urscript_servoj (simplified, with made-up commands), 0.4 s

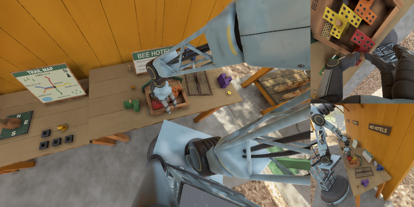R joints -31 3 24 138 -5 43 171, 290 293 161, 0 -8 -100, -39 -92 7, 9, tips 0 -18 174, 30 94 176, 0 14 176, -30 95 176. Torso joints 451. Base. Camera -4 224 759, 39 14 -91, 34 -94 0
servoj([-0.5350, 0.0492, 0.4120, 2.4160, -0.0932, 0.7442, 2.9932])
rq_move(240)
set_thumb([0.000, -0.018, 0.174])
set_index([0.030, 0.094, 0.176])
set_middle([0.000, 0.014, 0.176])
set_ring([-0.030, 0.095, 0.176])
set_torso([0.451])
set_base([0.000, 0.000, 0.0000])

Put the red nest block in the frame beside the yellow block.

servoj([-0.7012, 0.1228, 0.2503, 2.4472, -0.1215, 0.6419, 3.0251])
rq_move(255)
set_thumb([0.000, 0.004, 0.164])
set_index([0.030, 0.095, 0.176])
set_middle([0.000, -0.021, 0.156])
set_base([0.000, 0.000, 0.0001])
